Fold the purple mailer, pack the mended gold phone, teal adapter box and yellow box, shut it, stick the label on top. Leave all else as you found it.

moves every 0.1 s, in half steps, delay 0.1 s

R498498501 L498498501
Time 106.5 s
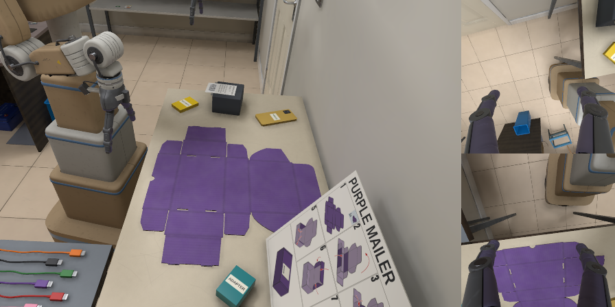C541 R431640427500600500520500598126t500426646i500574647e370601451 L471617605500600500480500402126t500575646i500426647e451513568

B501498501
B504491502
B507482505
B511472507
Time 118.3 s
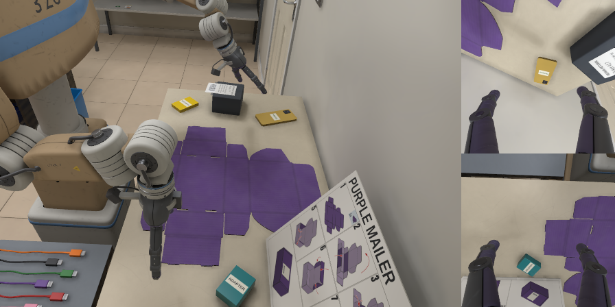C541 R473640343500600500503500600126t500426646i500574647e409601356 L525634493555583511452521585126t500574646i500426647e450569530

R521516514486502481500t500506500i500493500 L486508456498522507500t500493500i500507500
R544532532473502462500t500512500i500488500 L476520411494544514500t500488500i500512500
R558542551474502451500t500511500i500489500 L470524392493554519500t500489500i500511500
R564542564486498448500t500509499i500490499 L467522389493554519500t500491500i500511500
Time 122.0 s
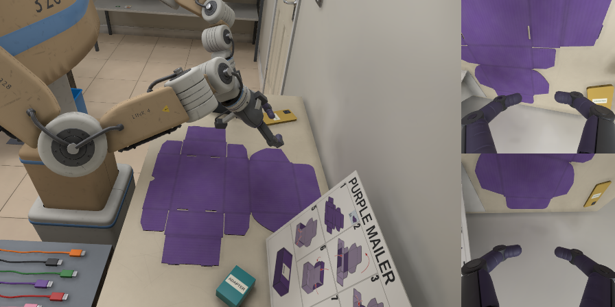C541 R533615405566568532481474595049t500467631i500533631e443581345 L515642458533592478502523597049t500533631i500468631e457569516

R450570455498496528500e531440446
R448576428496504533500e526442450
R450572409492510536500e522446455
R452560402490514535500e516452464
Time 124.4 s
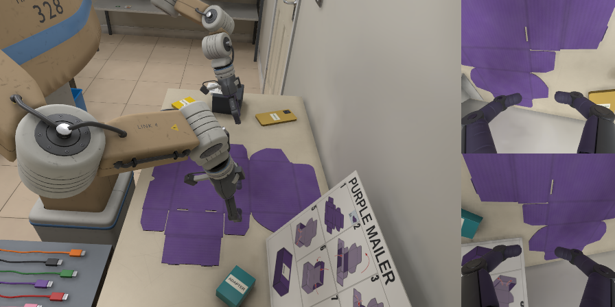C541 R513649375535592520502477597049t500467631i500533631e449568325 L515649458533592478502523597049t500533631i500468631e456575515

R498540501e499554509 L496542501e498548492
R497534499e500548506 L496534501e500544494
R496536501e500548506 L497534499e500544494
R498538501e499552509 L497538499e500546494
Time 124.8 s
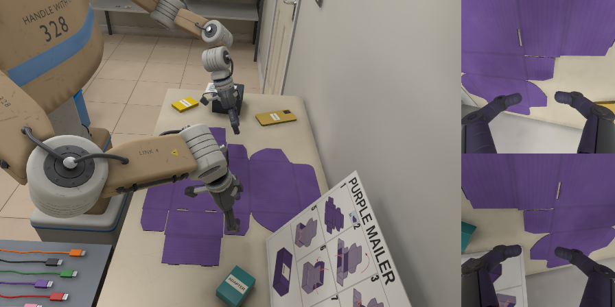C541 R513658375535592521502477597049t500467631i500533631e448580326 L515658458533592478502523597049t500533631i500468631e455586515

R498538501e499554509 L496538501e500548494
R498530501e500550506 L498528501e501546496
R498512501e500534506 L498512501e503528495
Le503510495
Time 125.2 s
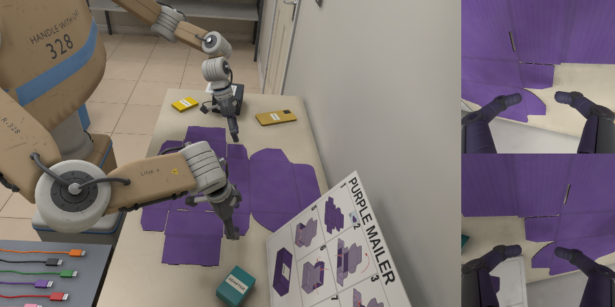C541 R513666375535591521502477597049t500467631i500533631e447591326 L515666458533592478502523597049t500533631i500468631e454596514

hold
hold
hold
R497514505 L499514503
R498530507 L499532503
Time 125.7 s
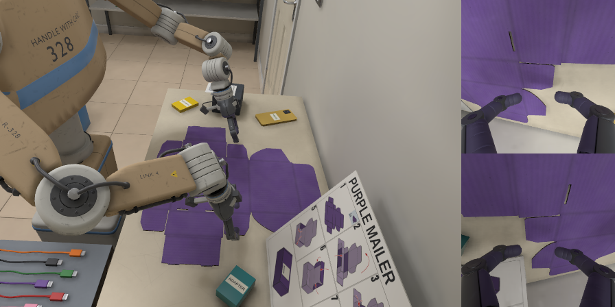C541 R513666375535591521502477597049t500467631i500533631e447593326 L515666458533592478502523597049t500533631i500468631e454597514

R496540508498502501500 L499540503
R498534507 L499536503
R498522507 L499522503501500497500
R497506503500500500500
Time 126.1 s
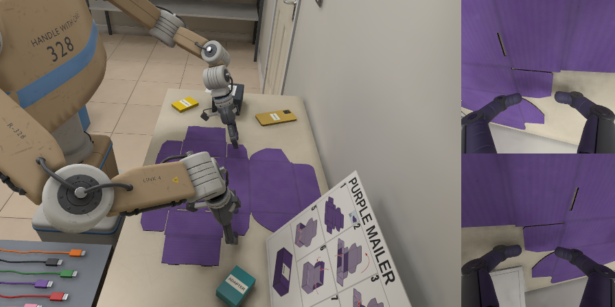C541 R513673377534592520503478597049t500467631i500533631e446595329 L515673458533592478502523597049t500533631i500468631e453599513

hold
hold
R497498499 L496498501
R498502501 L496502499
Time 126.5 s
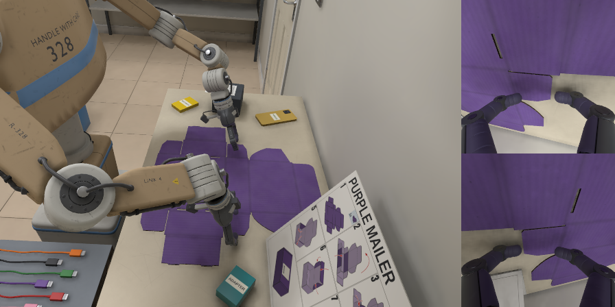C541 R513674377534592520503478597049t500467631i500533631e446596330 L515674458534592479502522598049t500533631i500468631e453600513

R498506501 L497506499
R498508501 L497508499
R498508501 L497508499
R498496501 L498496501
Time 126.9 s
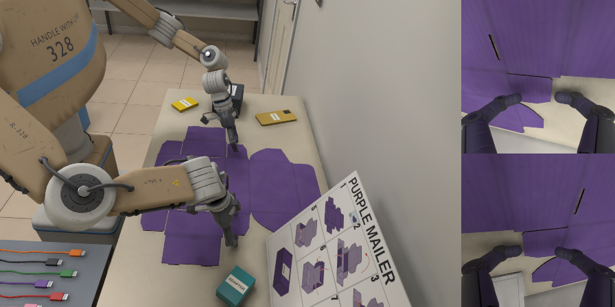C541 R513676377534592520503478598049t500467631i500533631e446596330 L515676458534591479502522598048t500533631i500468631e452600512

hold
L498496501
hold
hold
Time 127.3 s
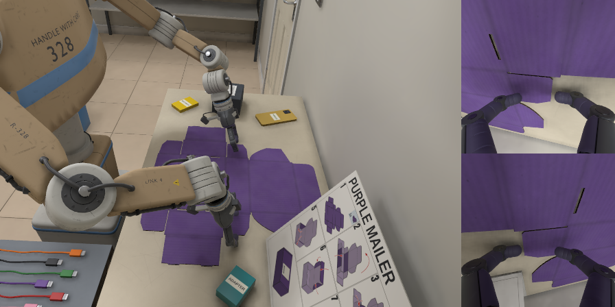C541 R513675377534592520503478598049t500467631i500533631e446596330 L515675458534592479502522598049t500533631i500468631e452600512

hold
R498498507502498499500 L496498495499502503500
R497500511 L496500489
R497500516501500497500 L497500484498500501500
R497498516 L498498486
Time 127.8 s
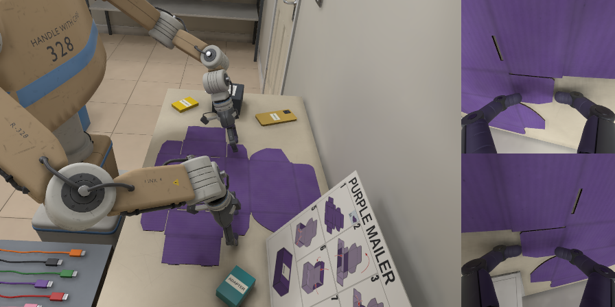C541 R513675378534592521502477597049t500467631i500533631e446596331 L515675457533592478503522597049t500533631i500468631e453600511

R496488514t500501500 L496488489t500499500
R497476511 L497476490
R499468511t500505499 L499468490
R498464513t500506498 L498464488t500494499
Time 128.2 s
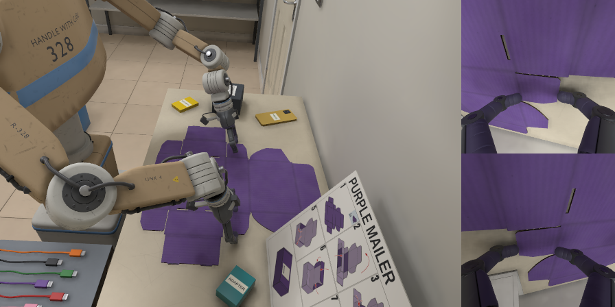C541 R513674379535591520502478597054t500462632i500533631e446596331 L515674456533592478503522597053t500537632i500468631e453599511

R497466518t500507498 L497466484t500493498
R498466521t500508498 L496468480t500492498
R498470526t500509498 L497470476t500491497
R498474526t500509498 L497472476t500491498
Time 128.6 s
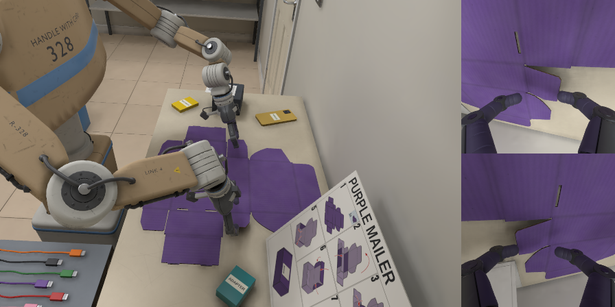C541 R513667381535591520503478597053t500463632i500533631e448594330 L515667454533592478502522598053t500537632i500468631e455598510

R497486505t500510498 L497486497t500490498
R497500482t500510498 L498502520
R495516472 L497516530t500493499
R496524474t500501500 L496522528t500500501
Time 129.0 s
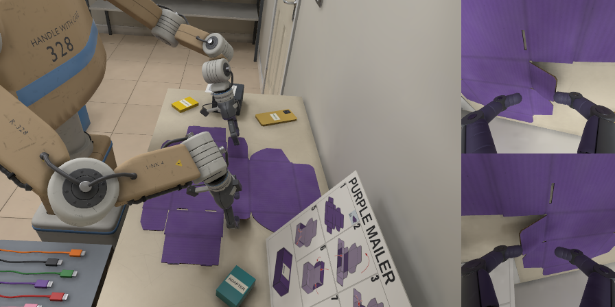C541 R513665381535591520502478597045t500471630i500533631e448593330 L515665454533592478503522597045t500529630i500468631e455597511

R496532480t500495501 L496530520t500505501
R498532488t500494502 L498534513
R499520496 L497522505
L499506503
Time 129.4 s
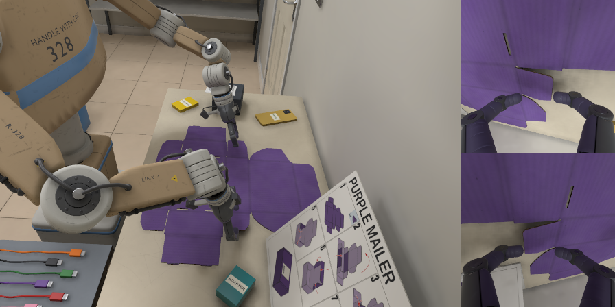C541 R513671377535591521502477597047t500469630i500533631e446595329 L515671458533592478503523597047t500531630i500468631e453599513

L498498501
hold
R496498501 L497496499
R497498509 L498496494
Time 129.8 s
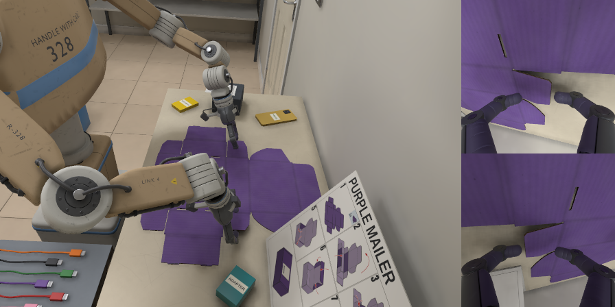C541 R513672377535591521502477597049t500467631i500533631e446596329 L515672458533592478503523597048t500532630i500468631e453599513

R497496518501500502500 L498494488
R499486517504500501500 L498488486496500499500
R497478511510500499500 L497480490489500499500
R497472509516500499500 L498472492483502499500
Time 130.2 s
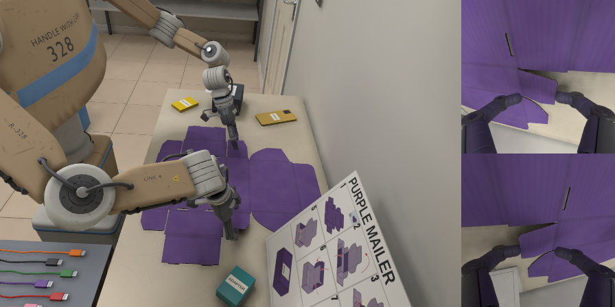C541 R513671379535591523503475597050t500466631i500533631e446596330 L515671456533591476503525597050t500534631i500468631e453599512

R497472511521500500500 L497470490479502500500t500499500
R500470513525500499500t500502499 L497470490475500501500
R498470515527500500500t500503499 L496470487473500502500
R498468521531500499500 L496470480469500501500
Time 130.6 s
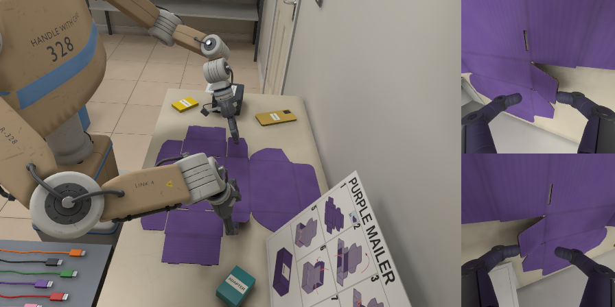C541 R513665382536586536503461592051t500465631i500533631e444596326 L515665454533587462503539592050t500535631i500468631e451600517

R498468528534500500500t500503500 L496468474466500500500t500497500
R497470537531498499500 L495472464468500499500t500497501
R499478542523498499500t500502501 L497480457477500501500
R500488548512500498500t500501501 L498488453487500500500t500499501
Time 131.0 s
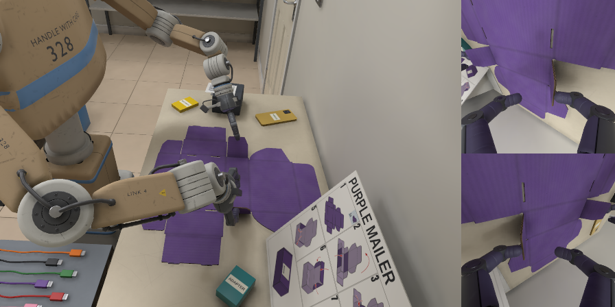C541 R513659388535577553502443582048t500468630i500533631e442597323 L515659447533577445502557582048t500532631i500468631e449601520

R499498549 L495498451
R497510549502500499500 L495510449
R498518547t500499500 L496518455
R499526544 L497524457
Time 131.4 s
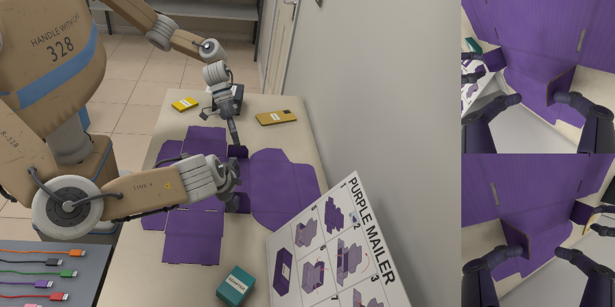C541 R513660398536575556502439580048t500468631i500533631e443599328 L515660437532575442502560580048t500532631i500468631e449603514

R500528540 L496530461t500501500
R498536534 L496536466
R498538528 L494538475
R497524516t500499500 L496524487t500501500
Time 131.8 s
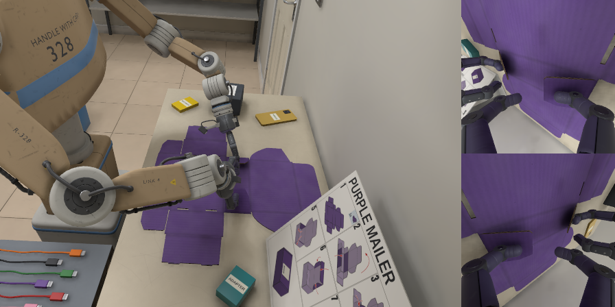C541 R514667406535575556502439580049t500468631i500533631e444602336 L514667429532575442503560580048t500532631i500468631e450604506

R495502504 L496502499
R483472486496500501500 L485472513504500501500t500501500
R470444470490500501500 L471442528508500500500
R447442458481500500500 L449442543516500499500t500501500
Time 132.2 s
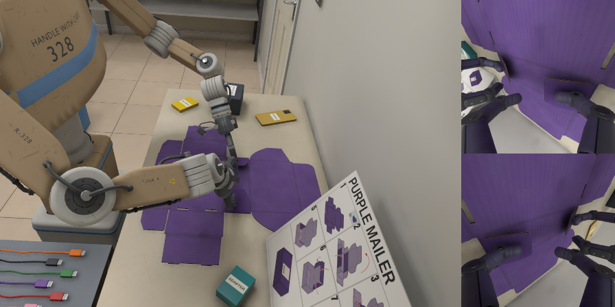C541 R512666405535576554502442581049t500467631i500533631e444602336 L513666430532577445502558581049t500533631i500468631e449605505

R426460450475500500500 L429462554523500499500
R409480445473500500500 L414480561529500499500
R405494446473500502500e477490455 L408492560529500499500
R400506448473500502500 L403506560525500500500t500499500
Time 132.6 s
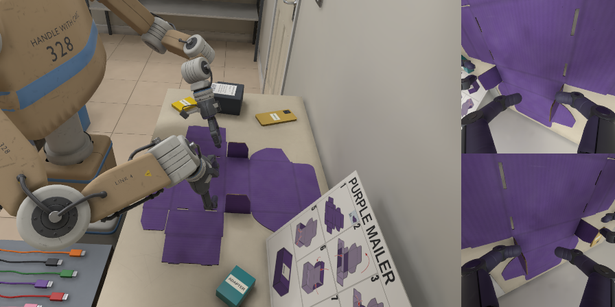C541 R497659395536584540502456590049t500467631i500533631e438601325 L498659441534584458503544590049t500534631i500468631e445606516

R400516450478500503500 L402518556521500502500
R400522454482498502500 L401524552519500500500
R396524455484498501500 L400524550516500499500e472502538
R394526456485500500500 L399526551515500500500e476492543
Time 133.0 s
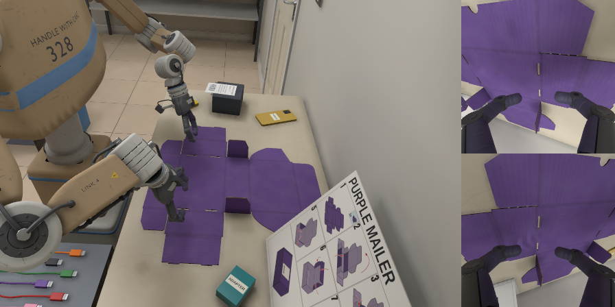C541 R476663385535590527502470595049t500467631i500533631e431601316 L478663452534589470503531595049t500533631i500468631e438609523

R404524461488500502500 L408524548515500502500e489488537
R438516476492500500500 L439516532e496490520
R476506489496500501500 L475506514e502494508
R497500499 L497500503
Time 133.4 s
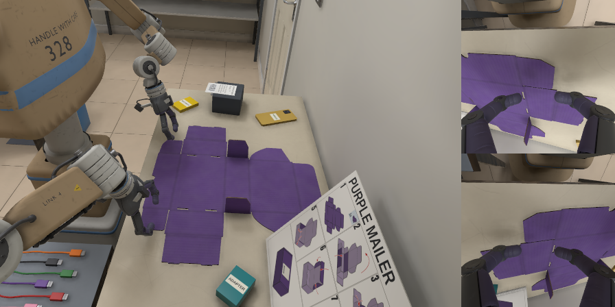C541 R460668378535591521502477597049t500467631i500533631e420601309 L462667460534591477503523597049t500533631i500468631e434607530

hold
hold
hold
hold
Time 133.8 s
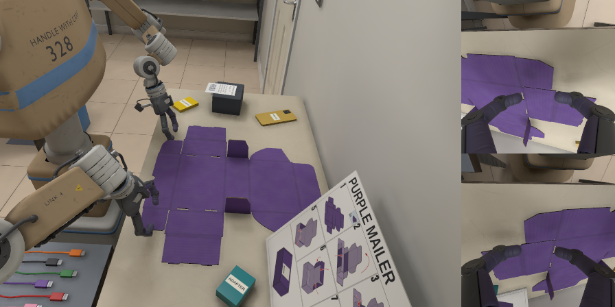C541 R461668378534592521503477597049t500467631i500533631e420601309 L463668460533592478503523597049t500533631i500468631e434607530

hold
L499498503
hold
hold
L498498501
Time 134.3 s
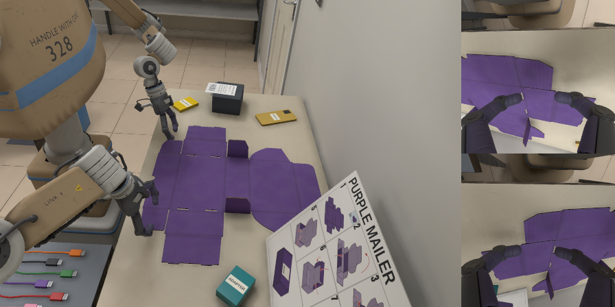C541 R461668378534592521503477597049t500467631i500533631e420601309 L463668460533592478503523597049t500533631i500468631e434607531

hold
R499508503 L497510499
R499530509 L499532498
R499540509497500499500 L500540500
R498532507 L500530500
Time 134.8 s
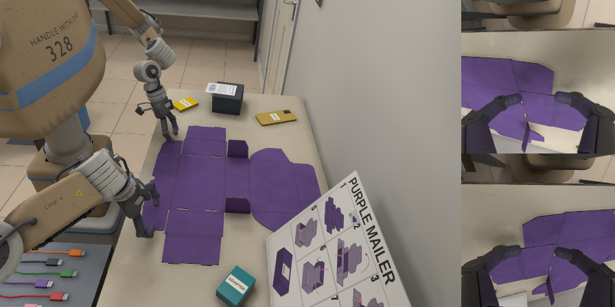C541 R461672379534592521503477597049t500467631i500533631e418603310 L463672460533592478502522597049t500533631i500468631e432608532

R497518505 L499516496499500498500
R499506509 L498506492
R499502511 L496502489
R498500513 L498502486t500501501
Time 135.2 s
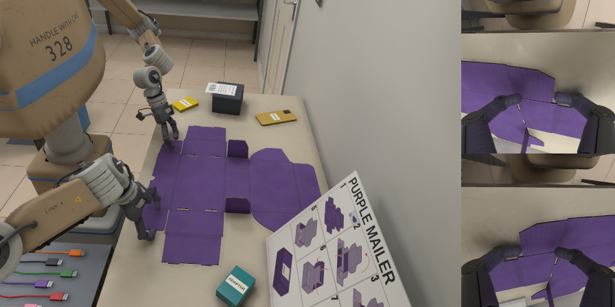C541 R461676380535592520502478598049t500467631i500533631e416605311 L463676459534592478503522597048t500533630i500468631e430608533

R498492513 L498494486
R497482511t500502501 L496482489
R499472511t500504500 L497472490t500497501
R500466513t500506499 L496466489t500495499
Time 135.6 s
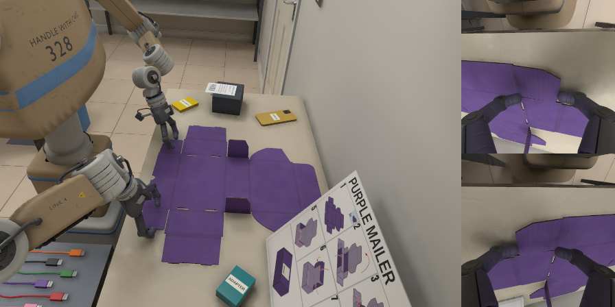C541 R461674381535592519502479598053t500463632i500533631e417606313 L463674458534592479503522598053t500537632i500468631e430610530

R498466515t500507498 L497466484t500494499
R497468518t500509498 L498468482t500492498e538498461
R498470521e543498529 L499468477t500490497e561480460
R500472527t500510497e553492529 L498470473t500489497e583456463
